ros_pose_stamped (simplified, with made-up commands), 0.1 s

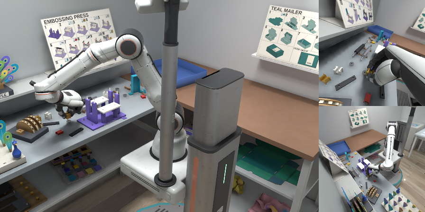R 572 183 74, 35 -10 -93, 5 -99 13, 14, tips 21 49 176, 34 85 177, 9 84 177, -14 58 84, -30 58 76. Base. Camera -752 971 889, 60 -66 -46, -73 -68 2
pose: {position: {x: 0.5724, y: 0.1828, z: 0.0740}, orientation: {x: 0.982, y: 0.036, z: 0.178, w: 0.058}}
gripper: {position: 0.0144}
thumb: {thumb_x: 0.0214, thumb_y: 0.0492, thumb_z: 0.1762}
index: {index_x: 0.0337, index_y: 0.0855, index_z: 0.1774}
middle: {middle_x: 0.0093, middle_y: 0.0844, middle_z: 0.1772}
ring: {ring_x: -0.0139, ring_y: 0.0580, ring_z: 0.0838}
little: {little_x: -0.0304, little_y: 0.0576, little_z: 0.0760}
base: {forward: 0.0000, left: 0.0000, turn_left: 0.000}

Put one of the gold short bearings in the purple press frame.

pose: {position: {x: 0.5674, y: 0.1608, z: 0.1208}, orientation: {x: 0.982, y: 0.028, z: 0.177, w: 0.061}}
gripper: {position: 0.0000}
thumb: {thumb_x: 0.0226, thumb_y: 0.0641, thumb_z: 0.1718}
index: {index_x: 0.0324, index_y: 0.0781, index_z: 0.1748}
middle: {middle_x: 0.0087, middle_y: 0.0772, middle_z: 0.1742}
ring: {ring_x: -0.0139, ring_y: 0.0589, ring_z: 0.0804}
little: {little_x: -0.0301, little_y: 0.0585, little_z: 0.0735}
base: {forward: -0.0001, left: 0.0000, turn_left: 0.000}
